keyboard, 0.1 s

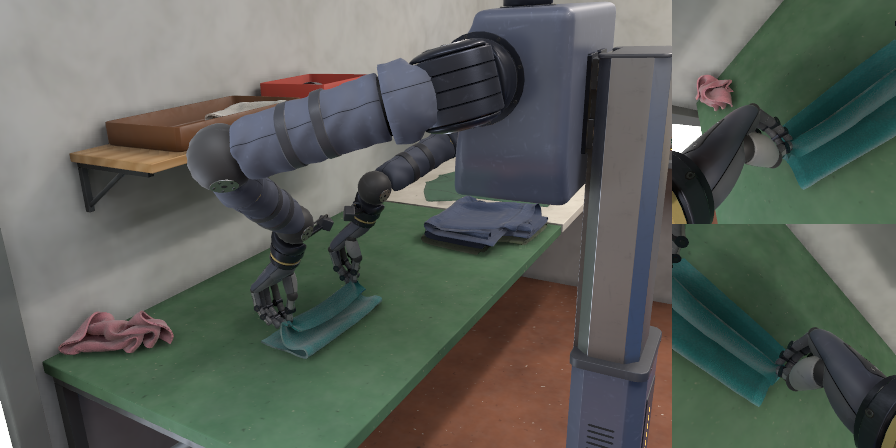R 7 586 1343, 20 97 -12, -86 24 46, 0, tips 16 46 122, 21 58 126, 4 54 124, -13 51 121, -28 53 109. L -130 586 1158, 19 97 -15, 75 -24 -62, 0, tips 17 -46 122, 21 -58 126, 5 -54 124, -12 -51 122, -28 -53 109. Base. Camera 647, -2 32 95, 100 5 0

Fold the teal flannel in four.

R> a2 f7 w2 L> a2 f6 w1 l1
